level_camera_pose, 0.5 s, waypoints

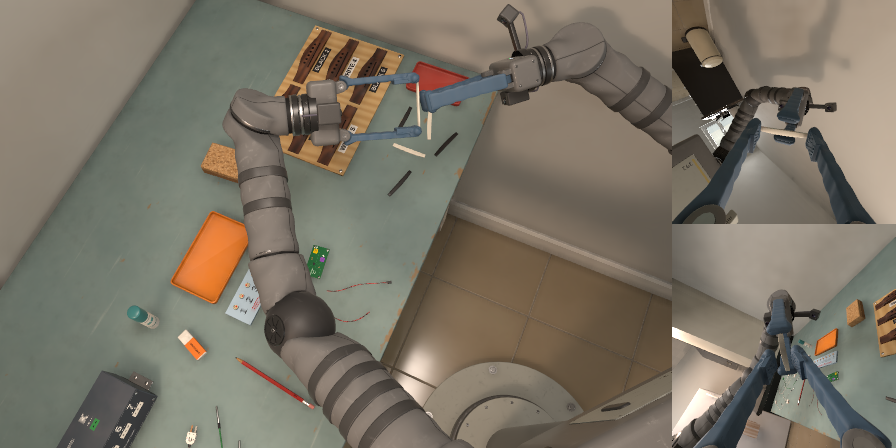R 93 788 513, -96 2 -29, -16 80 57, 22. L 57 787 505, 99 11 12, -4 -59 81, 66. Camera 1071, -7 93 36, 100 8 0
R523697378404502471484580557022 L514697376599511512496441581066

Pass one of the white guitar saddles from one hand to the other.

R520697377404502472485580557022 L514697376599510512496441581064
